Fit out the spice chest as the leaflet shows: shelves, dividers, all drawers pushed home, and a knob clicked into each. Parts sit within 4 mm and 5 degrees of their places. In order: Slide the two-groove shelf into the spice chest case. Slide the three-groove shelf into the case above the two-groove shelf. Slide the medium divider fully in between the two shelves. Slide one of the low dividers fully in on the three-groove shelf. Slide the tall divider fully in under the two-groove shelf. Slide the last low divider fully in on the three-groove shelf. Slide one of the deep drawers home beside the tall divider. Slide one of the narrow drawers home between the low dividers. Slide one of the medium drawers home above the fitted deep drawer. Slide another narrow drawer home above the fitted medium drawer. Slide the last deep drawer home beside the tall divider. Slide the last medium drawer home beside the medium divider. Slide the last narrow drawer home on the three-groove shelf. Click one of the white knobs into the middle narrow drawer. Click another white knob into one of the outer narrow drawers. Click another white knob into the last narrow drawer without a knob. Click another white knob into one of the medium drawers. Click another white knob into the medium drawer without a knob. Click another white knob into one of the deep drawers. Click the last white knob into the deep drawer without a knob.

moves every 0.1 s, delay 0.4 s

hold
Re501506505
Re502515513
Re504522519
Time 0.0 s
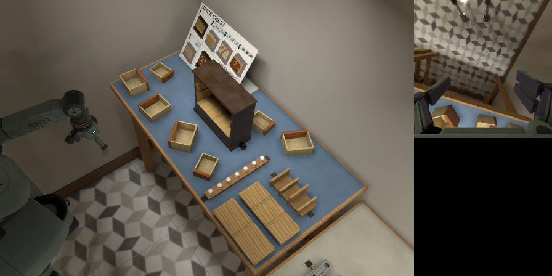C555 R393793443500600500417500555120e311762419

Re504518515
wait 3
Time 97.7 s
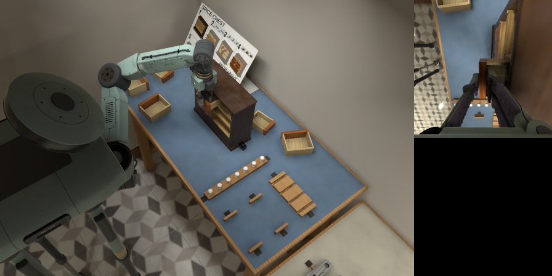C555 R499779488500600500581500558016e415751491

R498471499500500499500
R492476495504500494500e485491494
R485493490509500488500e464501496
R479504486511500485500e452511497
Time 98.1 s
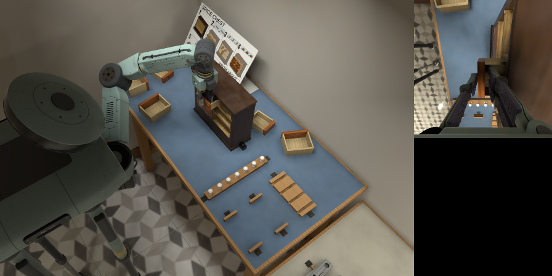C555 R500778488500600500581500558023e416751491

R478509485511500485500e452518497
R486519490510500485500e457524497
R497524498509501486500
R509519507506501490500
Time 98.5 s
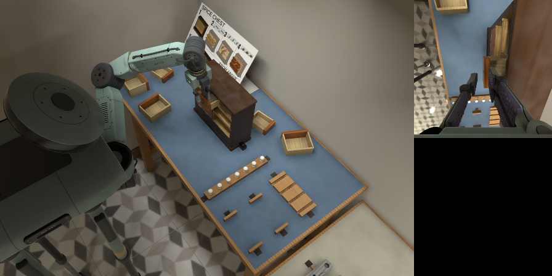C555 R495770485512599509581485557023e410749489

R518509513503500495500
R524503516
R523501516e519496505
R517500513e514496503
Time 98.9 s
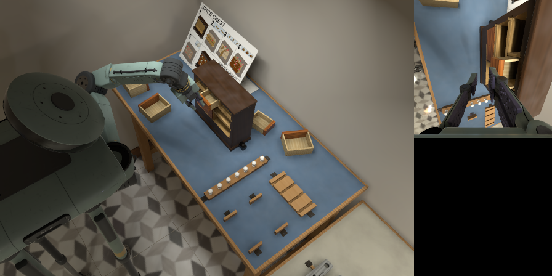C555 R491778482532592523575460553023e392758488

R511499509e508498502
R507500505e505498501
R505500503
hold
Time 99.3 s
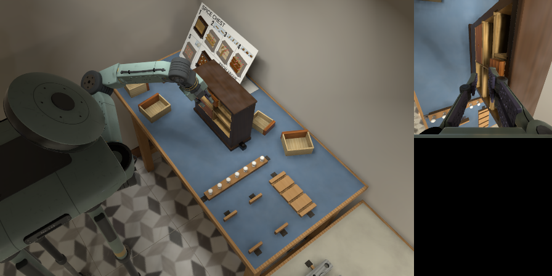C555 R500780489534591524574458553023e397760491

hold
R497499497498500504500
R489497491494500508500
R478494484490500513500
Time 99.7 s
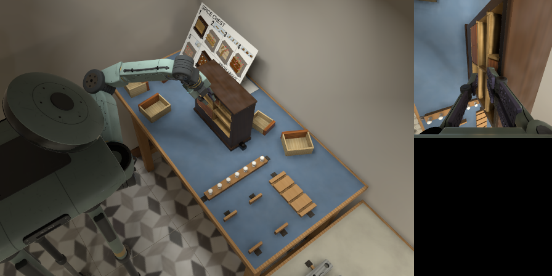C555 R502779490534591524574458553020e400759491

R468492479488499517514e504484495
R460495482486494519500e498484493
R454500491486487518500e489489492
R453510511489476512500e473498491
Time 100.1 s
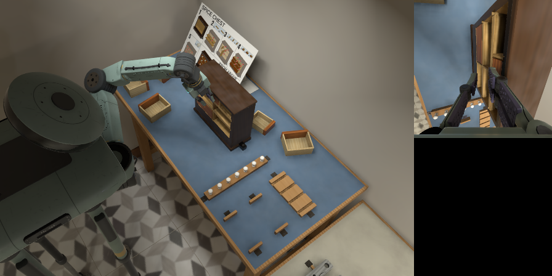C555 R499779488527594519577467555023e401758491

R455519529495467505500e460506488
R457526539499462501500e456510486
R458526541500461500500e459510484
R459525540500461500500e464507483
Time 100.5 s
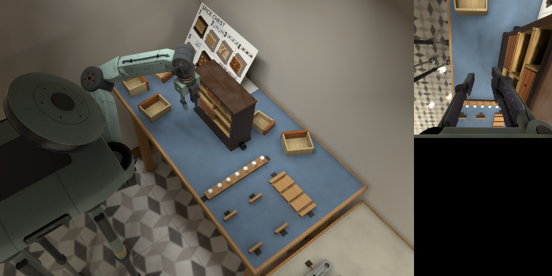C555 R485777482505600504576494565035e400752488

R460524539500462501500e469508484
R460524540500463501500e474508486
R460525540501463500500e476508486
R461524538501464500500e480508488
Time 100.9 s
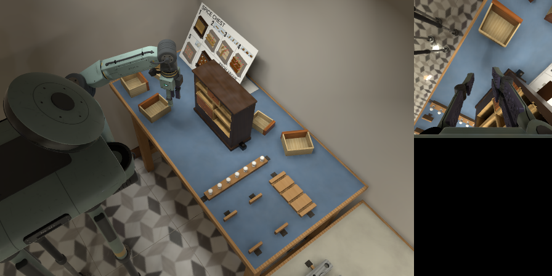C555 R464788499500600500526500596037e382756483

R464521534501467500500e485506490
R471518529501472501500e490504493
R477517524501477501500e493505496
R485521516501485500500e494509498
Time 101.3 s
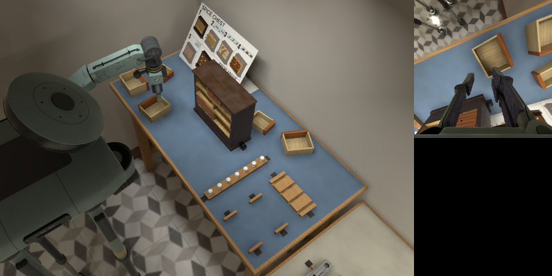C555 R447798516500600500471500596037e371759477

R492523507500493500500e495510499
R498516502
hold
hold
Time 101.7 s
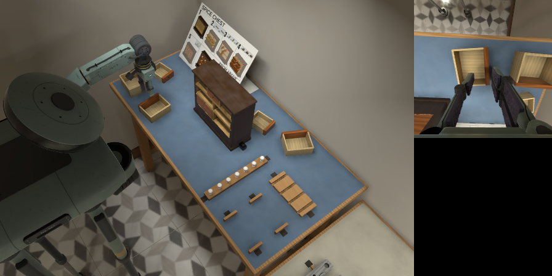C555 R435807528500600500437500577037e366762474

R500499500
hold
hold
R500509500
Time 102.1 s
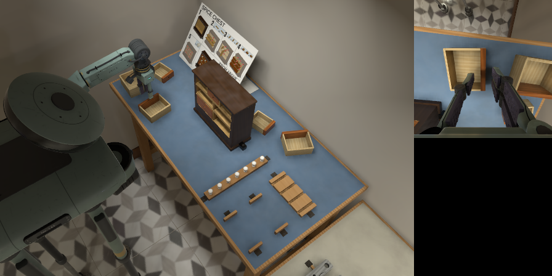C555 R434812529500600500434500575037e365765474

R500518500
R500523500
R500523500
R500522500e497510500
R500519500501500500464e497507499
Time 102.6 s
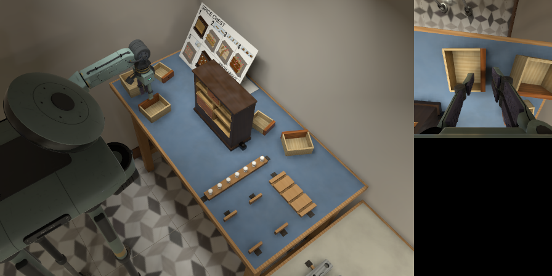C555 R434813529500600500434500575037e364765474

R500511500e498503499
hold
hold
hold
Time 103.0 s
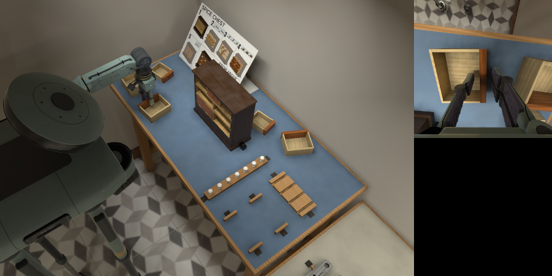C555 R434824529500600500434500575037e363771474

hold
hold
hold
R500497500
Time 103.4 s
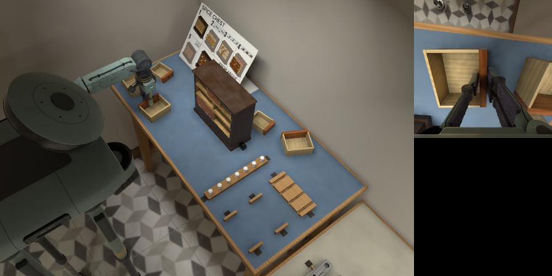C555 R434826529500600501434499575013e363771474

R500485500
R500470500
R501459499499499500500e506478499
R503455497499496500500e507475498
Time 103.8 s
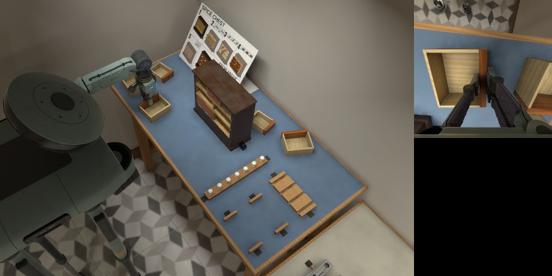C555 R434826529500600501434499575013e363771474

R510464489500488500500e506479498
R519478480500480500500e505482498
R526485471500472500500e507479497
R532485465500465500500e510475497
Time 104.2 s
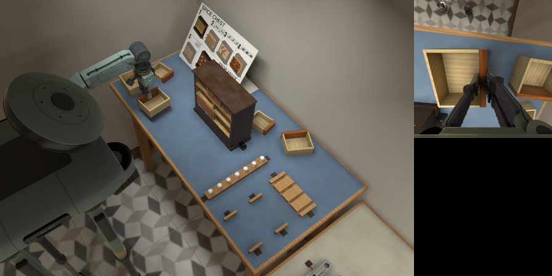C555 R434812529500600500433500574012e364766474

R535485461499461499500e512478499
R537484459499458499500e515487506
R537484459499458499500e517497512
R537485460499458500500e520501516
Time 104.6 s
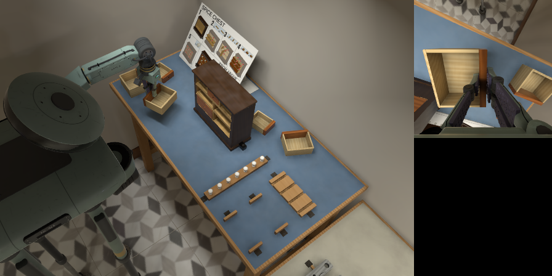C555 R443803519499600501413499549012e367757472

R534486463499462500500e522501516
R529488469500467499500e520500513
R525490478500474499500e520500512
R524493486499480499500e521502513
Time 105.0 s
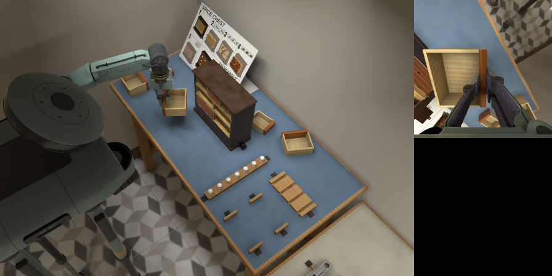C555 R458796502500600500400500491012e373750474

R523496498499488500500e522500512
R521498508500495500500
R514499508
hold
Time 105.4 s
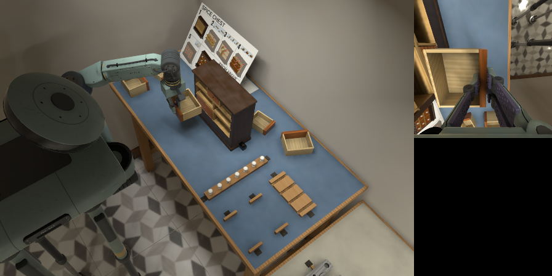C555 R470791490500600500414500449012e382750480

hold
hold
hold
hold
